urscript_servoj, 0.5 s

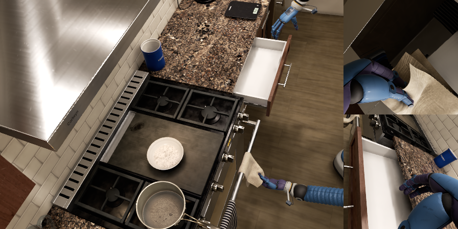R joints 56 123 -45 122 106 -47 10, 452 -662 1000, 0 0 -100, 100 0 0, 116, tips 15 -27 139, 23 111 142, 6 111 142, -11 111 137. L joints 80 16 -116 62 -88 -41 -4, 949 -85 656, 50 -55 67, -44 50 75, 0, tips 15 -37 144, 23 -46 143, 5 -45 143, -10 -42 138. Torso joints 227. Camera 1418 565 2310, -9 -61 -79, -92 36 -17
servoj([0.9724, 2.1474, -0.7879, 2.1344, 1.8517, -0.8182, 0.1674]) # right
rq_move(0) # right
set_thumb([0.015, -0.027, 0.139]) # right
set_index([0.023, 0.111, 0.142]) # right
set_middle([0.006, 0.111, 0.142]) # right
set_ring([-0.011, 0.111, 0.137]) # right
servoj([1.3920, 0.2746, -2.0194, 1.0869, -1.5329, -0.7119, -0.0763]) # left
rq_move(255) # left
set_thumb([0.015, -0.037, 0.144]) # left
set_index([0.023, -0.046, 0.143]) # left
set_middle([0.005, -0.045, 0.143]) # left
set_ring([-0.010, -0.042, 0.138]) # left
set_torso([0.227])

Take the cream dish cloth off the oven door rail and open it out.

servoj([0.9702, 2.1439, -0.7913, 2.1321, 1.8497, -0.8160, 0.1656]) # right
servoj([1.6746, 0.4760, -2.1199, 1.4461, -1.5165, -0.4155, -0.0305]) # left
set_thumb([0.017, -0.065, 0.139]) # left
set_index([0.019, -0.031, 0.135]) # left
set_middle([0.005, -0.035, 0.138]) # left
set_torso([0.228])
